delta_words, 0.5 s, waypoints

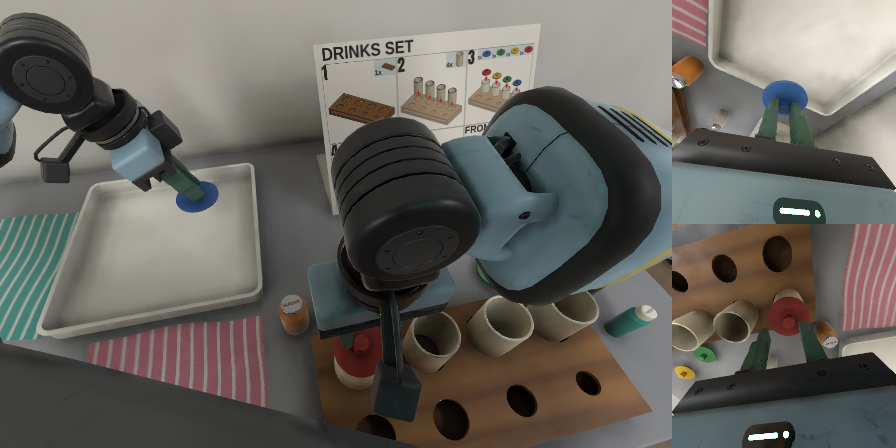R 36 341 120, 0 100 -1, -97 0 -22, 40. L -218 338 336, 28 95 16, -46 -1 89, 17. Base. Head 12 52. Camera 488, 0 79 62, 100 0 0

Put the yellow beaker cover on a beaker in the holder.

R right 159 up 5 away 112 cw 17 L right 0 close 3 B500500500 E500500
